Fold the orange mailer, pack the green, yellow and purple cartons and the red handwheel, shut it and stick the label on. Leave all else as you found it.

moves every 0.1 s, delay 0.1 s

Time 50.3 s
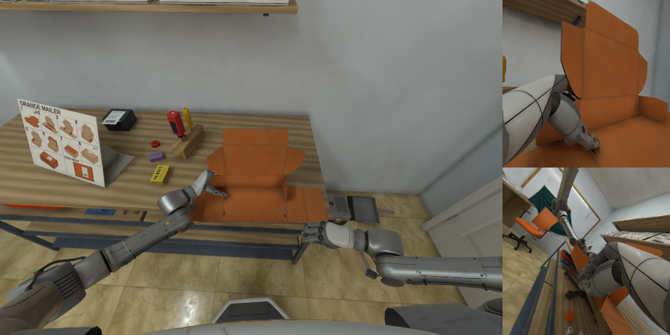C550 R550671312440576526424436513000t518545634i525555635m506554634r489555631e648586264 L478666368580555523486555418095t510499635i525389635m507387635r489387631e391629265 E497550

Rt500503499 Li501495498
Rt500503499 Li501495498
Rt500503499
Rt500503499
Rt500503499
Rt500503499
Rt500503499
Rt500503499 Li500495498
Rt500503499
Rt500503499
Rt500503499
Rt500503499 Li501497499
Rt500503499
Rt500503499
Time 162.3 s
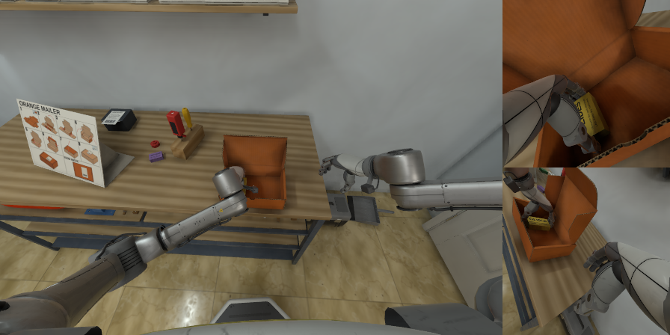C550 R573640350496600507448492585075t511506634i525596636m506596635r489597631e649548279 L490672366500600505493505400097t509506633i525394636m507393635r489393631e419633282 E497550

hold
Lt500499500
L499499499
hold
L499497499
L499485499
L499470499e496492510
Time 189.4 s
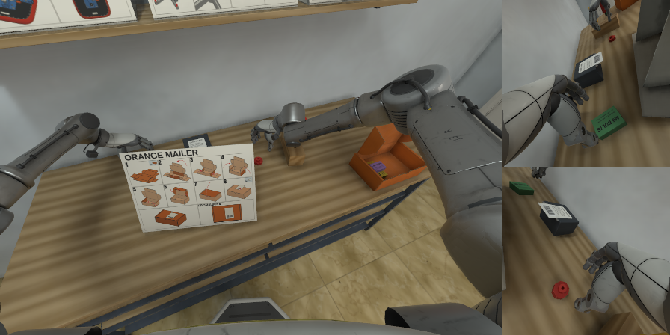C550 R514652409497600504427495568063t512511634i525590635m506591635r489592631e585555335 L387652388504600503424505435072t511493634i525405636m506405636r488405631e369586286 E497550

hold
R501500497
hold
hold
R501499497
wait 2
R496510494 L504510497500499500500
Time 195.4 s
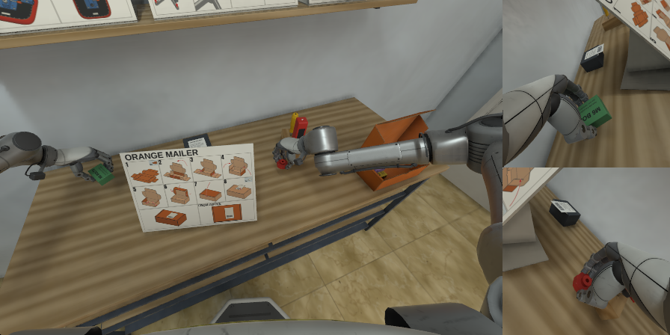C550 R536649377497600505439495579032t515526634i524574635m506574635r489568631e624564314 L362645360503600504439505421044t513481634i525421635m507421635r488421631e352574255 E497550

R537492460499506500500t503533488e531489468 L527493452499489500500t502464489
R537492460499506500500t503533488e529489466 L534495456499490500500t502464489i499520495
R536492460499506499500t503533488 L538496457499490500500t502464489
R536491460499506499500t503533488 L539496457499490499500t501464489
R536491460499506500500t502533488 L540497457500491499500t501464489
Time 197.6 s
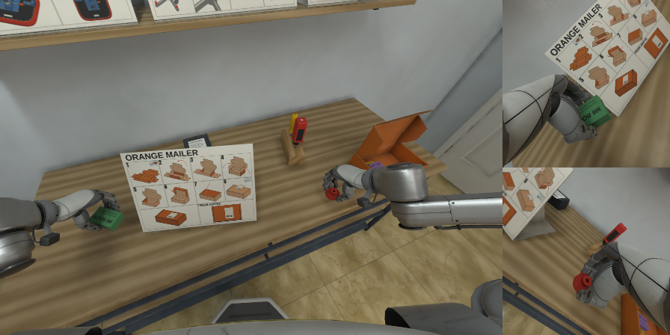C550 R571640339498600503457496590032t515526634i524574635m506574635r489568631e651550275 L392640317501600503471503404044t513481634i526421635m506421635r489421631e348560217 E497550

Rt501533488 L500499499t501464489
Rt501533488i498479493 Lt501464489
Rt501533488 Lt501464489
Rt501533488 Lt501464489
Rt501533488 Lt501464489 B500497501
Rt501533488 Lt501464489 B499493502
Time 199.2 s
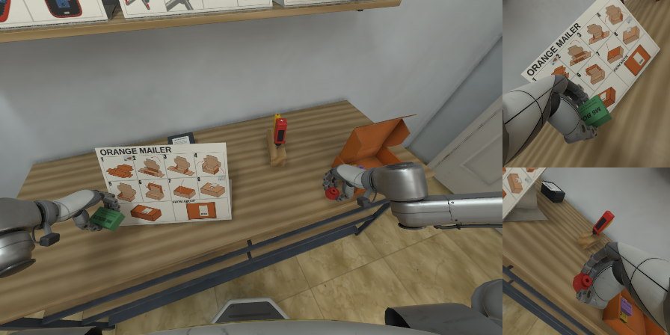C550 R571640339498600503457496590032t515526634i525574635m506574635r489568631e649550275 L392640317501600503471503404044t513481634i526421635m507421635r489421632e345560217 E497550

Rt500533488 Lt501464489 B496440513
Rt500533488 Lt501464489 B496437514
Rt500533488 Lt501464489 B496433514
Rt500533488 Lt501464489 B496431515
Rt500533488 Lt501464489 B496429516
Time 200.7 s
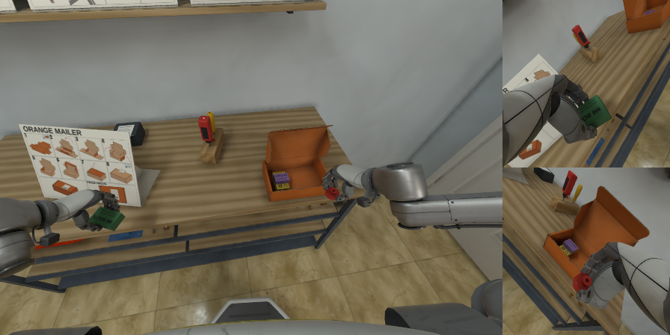C550 R571640339498600503457496590032t515526634i525574635m506574635r489568631e648551275 L392640317501600503471503404044t513481634i526421635m507421635r488421632e344560218 E497550

Rt499532489 Lt501464489 B496432515
Rt499533489 Lt501464489 B496435514
Rt499533489 Lt501464489 B496438513
Rt499533489 Lt501464489 B497441513
Rt499533489 Lt501464489 B497444512
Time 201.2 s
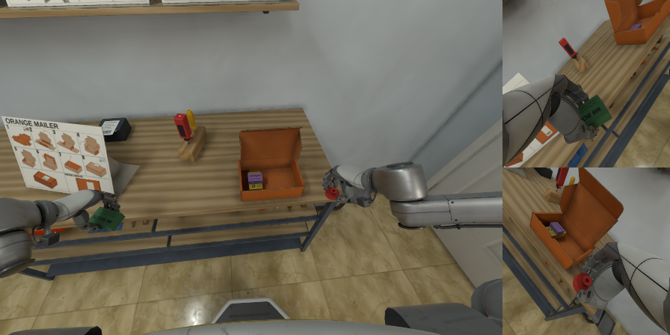C550 R570640339498600503457496590032t515526634i525574635m506574635r489568631e648551275 L391640317501600503471503404044t513481634i526421635m507421635r488421632e344560217 E497550

Rt499533488 Lt500464489 B497449511
Rt499533488 Lt500464489 B497454510
Rt499533488 Lt500464489 B497458510
Rt498533489 Lt500464489r501506499 B498462509
Rt498533489 Lt500464489 B498467507
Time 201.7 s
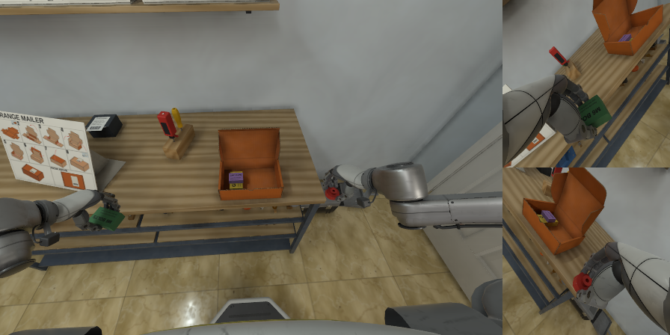C550 R570640339498600503457496590032t515526634i525574635m506574635r489568631e651551276 L391640317501600503471503404044t513481634i526421635m507421635r489421632e347560217 E497550

Rt498533489 Lt500464489 B498472506
Rt498533489 Lt500464489 B498478505
Rt498533489 Lt500464489 B499483504
Rt498533488 Lt500464489 B499489502
Rt498533488 Lt500464489 B500494501
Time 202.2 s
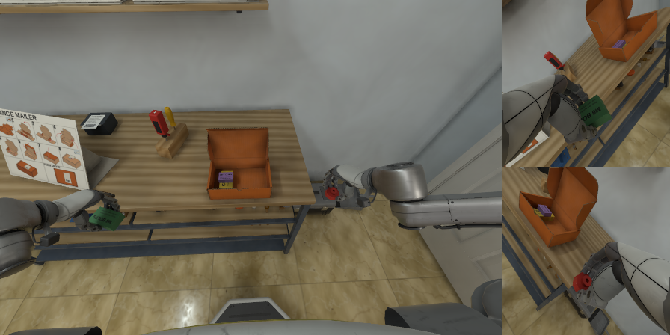C550 R570640339498600503457496590032t515526634i525574635m506574635r489568631e650551276 L391640317501600503471503404044t513481634i526421635m507421635r489421632e347560217 E497550

Rt498533489 Lt500464489
Rt498533489 Lt500464489
Rt498533489 Lt500464489
Rt498533489 Lt500464489
Rt498533489 Lt500464489
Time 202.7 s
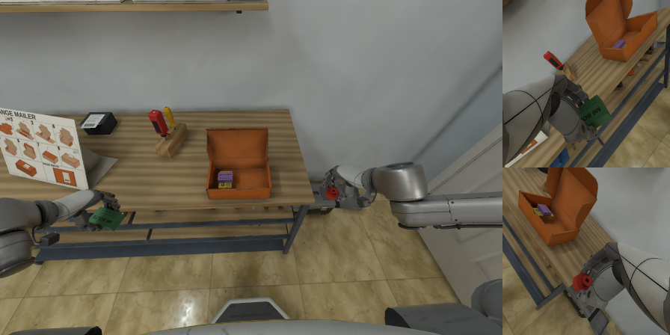C550 R571640339498600503457496590032t515526634i525574635m506574635r489568631e651551276 L392640317501600503471503404044t513481634i526421635m507421635r489421632e348560216 E497550

Rt498533489 Lt500464489
Rt498533489 Lt501464489
Rt498533489 Lt501464489
Rt498533489 Lt501464489
Rt497533489 Lt501464489
Rt497533489 L509499504500498500500t501464489
Rt497533488 L522499513500496500500t501464489
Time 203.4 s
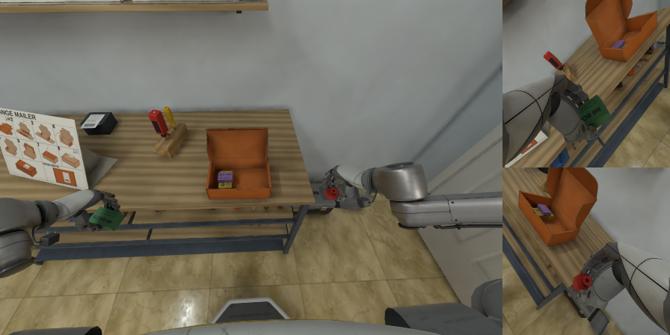C550 R571640339498600503457496590032t515526634i525574635m506574635r489568631e651551276 L392640317501600503471503404044t513481634i526421635m507421635r489421632e348560217 E497550

Rt497533488 L534499521501494500500t501464489
Rt497533489 L541500526501492500500t501464489
Rt497533489 L545500528501491500500t501464489
Rt497533489 L547499528501491500500t501464489
Rt497533489 L547498528501491500500t501464489
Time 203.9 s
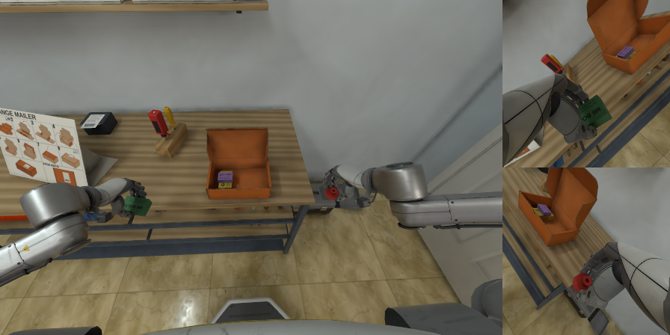C550 R571640339498600503457496590032t515526634i525574635m506574635r489568631e651551276 L414641331500600504486504401044t513481634i526421635m507421635r489421632e355593234 E497550

Rt497533489 L546498527501492500500t501464489
Rt497533489 L546499526501492500500t501464489
Rt497533489 L547500525501491500500t501464489
Rt497533489 L548501521501493500500t501464489
Rt497533489 L550501517t501464489r499507499
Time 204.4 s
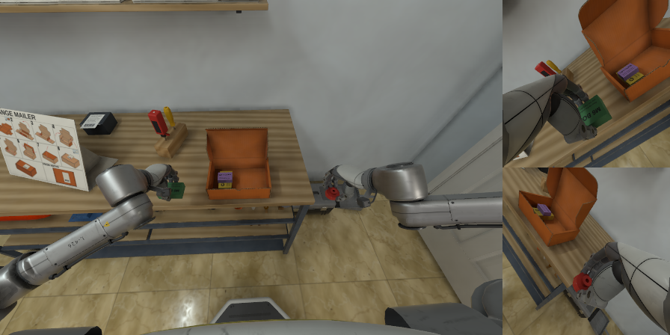C550 R571640339498600503457496590032t515526634i525574635m506574635r489568631e651550275 L439642345500600505502505400044t513481634i526421635m507421635r489421632e375616260 E497550

Rt497533489 L551501512t501464489e540519539
Rt497533489 L552501509t501464489e540516535
Rt497533489 L552502507t501464489e542515532
Rt496533489 L552502507t501464489e543513530
Rt496533489 L552502507t501464489e544510528
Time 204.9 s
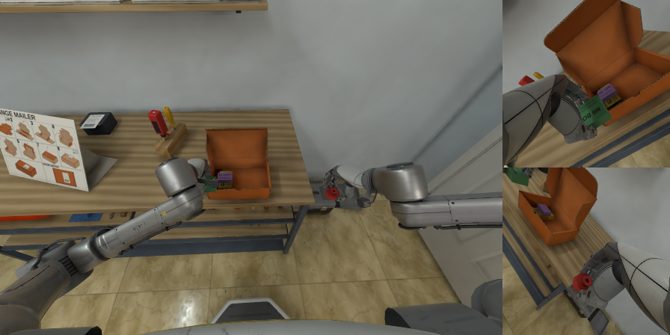C550 R570640339498600503457496590032t515526634i525574635m506574635r489568631e651550275 L464643350499600505502505400044t513481634i526421635m507421635r488421632e392624276 E497550

Rt496533489 L552501507t501464489e545507526
Rt496533488 L551502508t501464489e545504524
Rt496533488 L550503510t501464489e544502523
Rt496533489i498479494 L541505520t501464489e537497522
Rt496533489 L527508534t501464489e527492522
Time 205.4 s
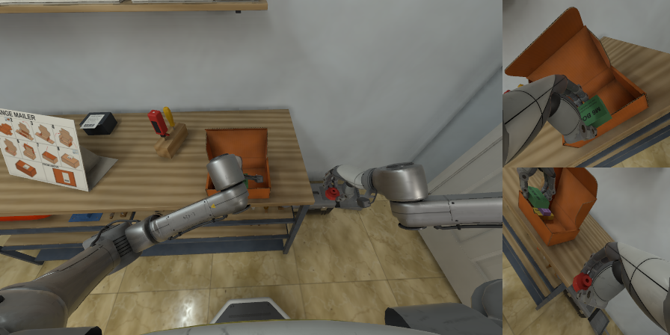C550 R570640339498600503457496590032t515526634i525574635m506574635r489568631e650550275 L493645358499600505502505400044t513481634i526421635m507421635r488421632e420627292 E497550

Rt496533489 L514515542t501464489e518490518
Rt496533488 L506523541t501464489e512492512
Rt496533488 L501532529t501464489e507498504
Rt496533488 L498539515t501464489e503505496
Rt496532489 L497537506t501464489e501508492
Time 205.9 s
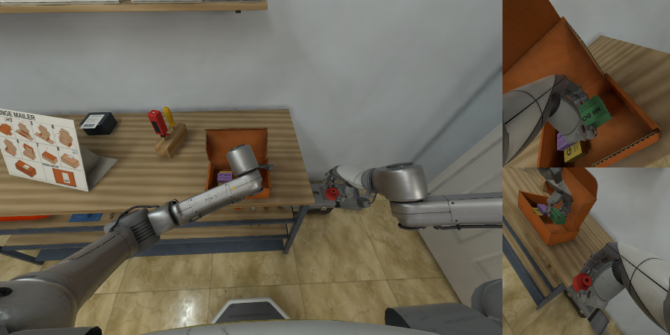C550 R570640339498600503457496590032t515526634i525574636m506574635r489568631e650550275 L498658374499600504502504400044t513481634i526421635m507421635r488421632e426624297 E497550

Rt496532489 L497528501t500464489e501506492
Rt496532489 L497522500t500464489e501505493
Rt496532489 L497519499t500464489r501507498e501504494
Rt496532489 L498514499t500464489e501503496
Rt496532489 L498506499t500464489
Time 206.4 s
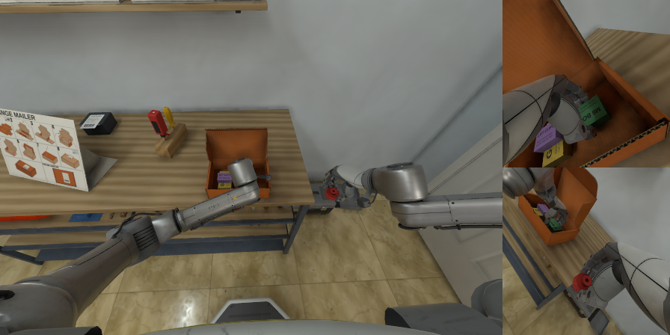C550 R570640339498600503457496590032t515526634i525574636m506574635r489568631e650551275 L498672376499600505502505400044t513481634i526421635m507421635r489421632e427627294 E497550

Rt496532489i498479493 Lt500464489r500506499
Rt496532489 Lt500464489
Rt496532489 Lt500464489
Rt496532488 Lt500464489
Rt496532488i496480493 Lt500464489
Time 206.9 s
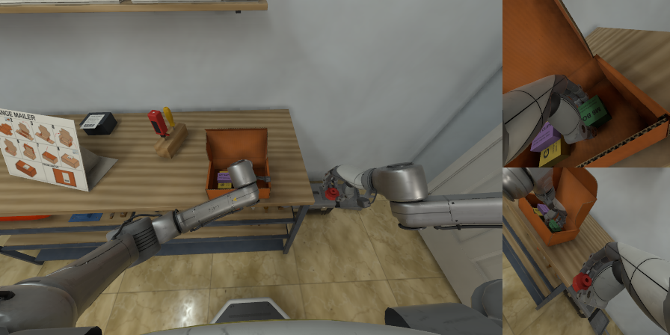C550 R570640339498600503457496590032t515526634i527573636m507574635r489568631e650550275 L498673376500600505502505400044t513481634i526421635m507421635r489421632e427628293 E497550

Rt496532489 Lt500464489
Rt496532489 L498498499t501464489
Rt496532489 Lt501464489
Rt496532489 L499499499t501464489
Rt496532489 Lt501464489
Rt496532489 Lt500474494i498514497m500507498r500504499
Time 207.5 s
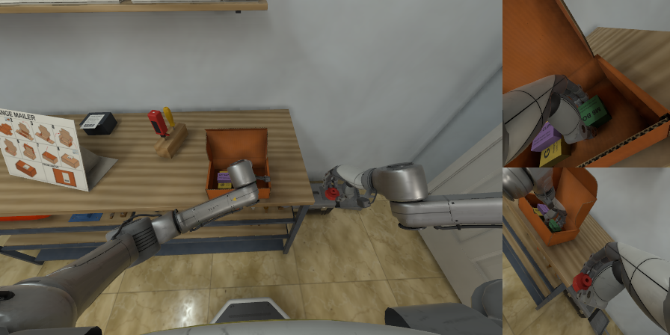C550 R570640339498600503457496590032t515526634i526573635m506574635r489568631e650550275 L497673376500600505502505400044t513481634i525421635m507421635r489421632e427628293 E497550

Rt496532489 Lt500492499i499504499m500502499r500501500
Rt496532489 Lt500501500i500499500m500499500r500499500
Rt496532489
Rt496532489 Li500499500m500499500r500499500
Rt496532489 Lt500500499i500499500m500499500r500499500
Rt496532489 Lt500502500i500497500m500497500r500497500
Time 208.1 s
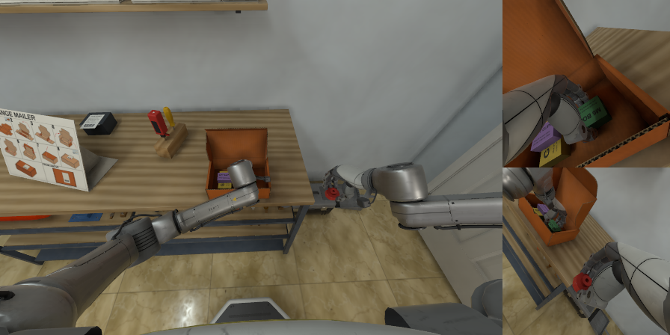C550 R570640339498600503457496590032t515526634i526573635m506574635r489568631e650550275 L497673376500600505502505400049t513484634i525419635m507419635r489419632e427628293 E497550

Rt496532489 Lt499505500i500493500m500494500r500493500
Rt496532489 Lt499505500i500492500m500493500r500492500
Rt496532489i497479493 Lt500502500i500495500
Rt496532489
Rt496532489
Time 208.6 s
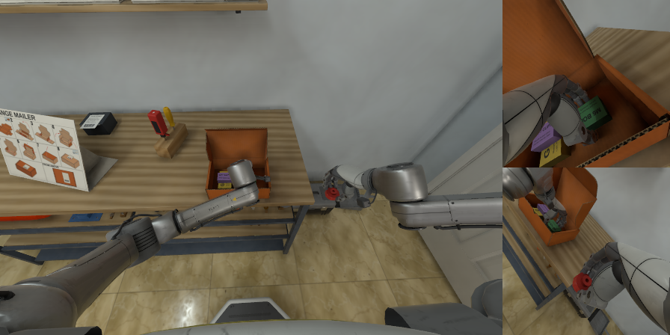C550 R570640339498600503457496590032t515526634i525573635m506574635r489568631e650551275 L497673376500600505502505400061t512488634i525411635m507411635r489411632e427628293 E497550

Rt496532489 Lt500499500
Rt496532489 Li499500500
Rt496532489
Rt496532489
Rt496532489 L499496499
Rt496532489 L499483499
Rt496532489 L499469499
Rt495532489 L499458496
R496499500500501500500t495532489 L499454491e496490511
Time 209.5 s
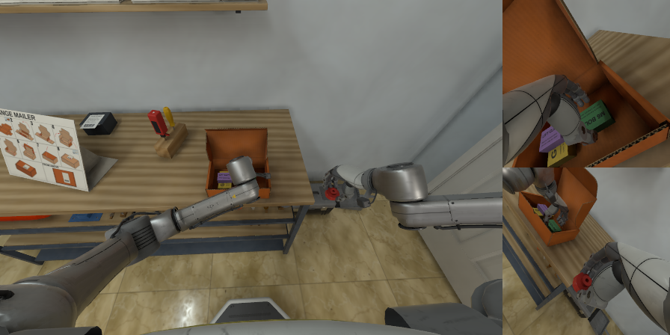C550 R570640339498600503457496590032t515526634i525573635m506574635r489568631e650551275 L497664376500600506502506400060t512487634i524411635m507411635r489410632e426626295 E497550

R483500504500507500500t495532489 L498458478e494494506
R469501509501512500500t495532489 L496464466e493501497
R459501512501516499500t495532489 L494475455e492508489
R455501513501518499500t495532489 L489482452t500502500i500498500m500498500r500498500e489510484
R453502513501519500500t495532489 L474490458t499505500i500495500m500494500r500495500e477508480
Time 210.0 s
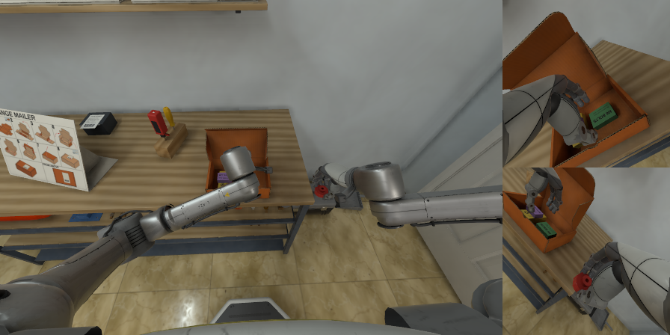C550 R559641342498600504472496596032t515526634i525573635m506574635r489568631e645560286 L496646362500600506502506400060t512487634i524411635m507411635r489410632e422626294 E497550

R453502512501517500500t495532489 L460494469t499508500i500491500m500491500r500492500e466504478
R450502511501512499500t495532489 L450498479t498510500i500490500m500490500r500490500e458500476
R448502509501507499500t495532489 L446500486t498511500i500489500m500490500r500489500e455496474
R447502508t495532489 L444501488t498511500i500491500m500490500r500489500e453492472
R447502507t495532489 L446501489t498510500i500490500m500489500r500490499e453489471
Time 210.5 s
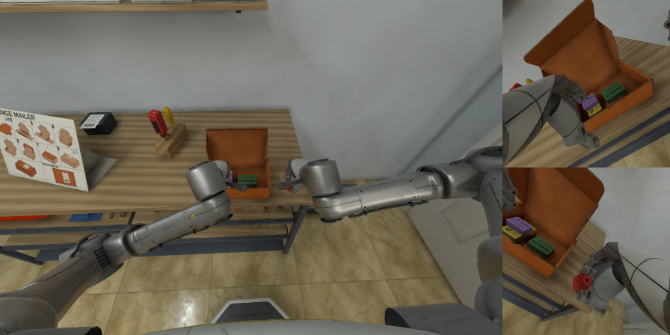C550 R535643349499600505497495600032t515526634i525573635m506574635r489568631e623579310 L476643348500600506502506400084t510499634i525399635m507399635r489398632e404628281 E497550

R446502506t495532489 L450500491500504500500t499507499r500492499
R447502505t495532489e448515524 L456499494500508500500i500496499
R448503506t495532489e448511521 L462498496500513500500
R451504510t495532489e451509517 L467498498501517500500m500499500
R463507523t495532489e462504512 L469498499501519500500
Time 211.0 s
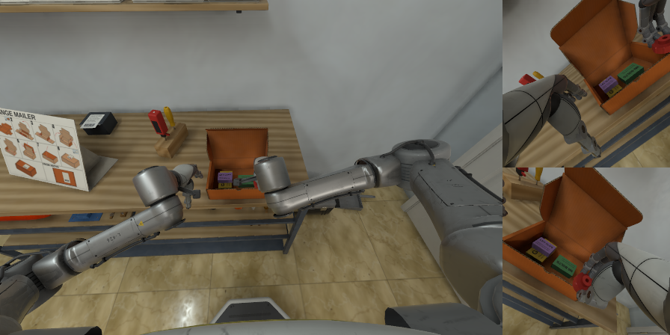C550 R504645354500600505497495600032t515526634i525573635m506574635r489568631e591588326 L450644344501600506487506401104t509510633i524392636m507388635r489387631e375615263 E497550

R479510536t495532489e476500508 L470498500501519500500
R494515543t495532489e488499504 L471498500500519499500
R503521541t495532489e494503501 L475497500500516499500
R505531529t495532489e495511496 L485497500501509499500
R504538515t495532489e494518493
